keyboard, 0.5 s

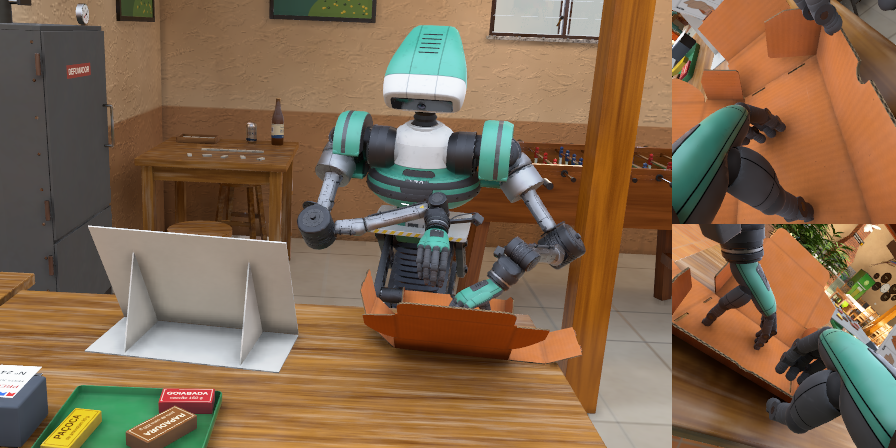R 275 594 1698, -6 94 -33, -16 -33 -93, 30, tips 15 24 124, 21 69 125, 4 69 125, -12 70 122, -28 72 110. L 328 666 1559, -1 100 -2, 100 1 8, 90, tips 15 6 124, 21 -99 125, 4 -99 125, -13 -99 122, -28 -99 105. Base. Camera 1461, 1 26 97, 100 -4 0

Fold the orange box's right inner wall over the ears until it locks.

R> a6 f13 s10 q1 x8 thumb 1 8 -2 index 0 -4 -1 middle 0 -2 -1 ring 0 -5 0 little 0 -6 0 L> x15 thumb -1 1 0 middle -1 2 1
